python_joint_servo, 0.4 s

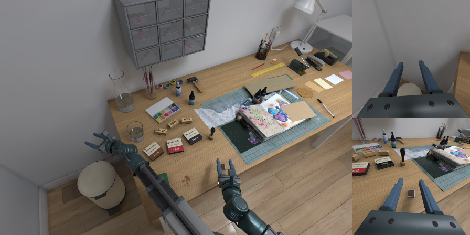R joints -62 1 9 122 51 69, 456 247 61, 88 23 -41, 26 -97 0, 44. L joints 60 78 69 -53 -27 -125, 352 873 93, 13 95 -28, 99 -14 -1, 44. Torso joints 420. Camera 38 325 845, 59 21 -78, 33 -94 -1
right.servo_j([-1.074, 0.001, 0.009, 2.124, 0.893, 1.203])
right.gripper.move(0.044)
left.servo_j([1.052, 0.078, 0.069, -0.921, -0.471, -2.173])
left.gripper.move(0.044)
torso.move(0.420)

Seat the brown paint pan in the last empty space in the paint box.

right.servo_j([-1.075, 0.002, 0.006, 2.148, 0.912, 1.182])
